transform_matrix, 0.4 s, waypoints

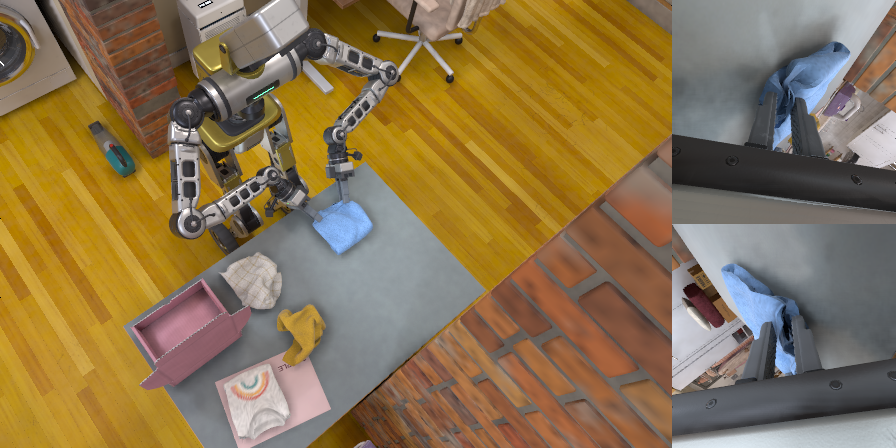R 419 -35 29, 78 32 -54, -58 2 -81, 18. L 424 78 30, 74 -39 -55, 58 -3 81, 16. Base. Camera 925 -555 1546, -27 33 -90, 65 76 8
right matrix: 0.248 -0.579 0.776 0.419 -0.947 0.023 0.320 -0.035 -0.203 -0.815 -0.543 0.029; gripper: 0.018
left matrix: 0.330 0.582 0.743 0.424 0.921 -0.028 -0.388 0.078 -0.205 0.813 -0.545 0.030; gripper: 0.016
base: 0.000 0.000 0.000

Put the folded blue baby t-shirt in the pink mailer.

right matrix: 0.248 -0.581 0.776 0.423 -0.947 0.022 0.319 -0.035 -0.203 -0.814 -0.545 0.025; gripper: 0.003
left matrix: 0.323 0.582 0.747 0.428 0.924 -0.023 -0.382 0.077 -0.205 0.813 -0.545 0.026; gripper: 0.002
